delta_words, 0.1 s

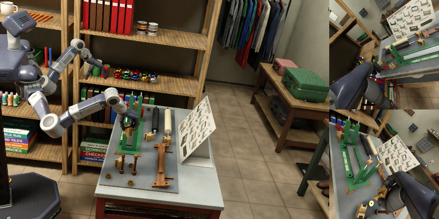R -71 879 1435, 0 100 0, 78 0 62, 25, tips 15 27 124, 21 67 125, 4 67 125, -13 66 121, -28 64 109. L -316 814 1876, 0 100 0, -91 0 -41, 96, tips 15 12 123, 21 -106 124, 4 -106 125, -13 -107 122, -28 -104 102. Base. Camera 1114, 7 46 89, 99 -14 0

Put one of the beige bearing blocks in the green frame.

R right 1 up 15 away 32 ccw 15 close 15t500518495i500489497m500495498r500497499l500500500 L right 0
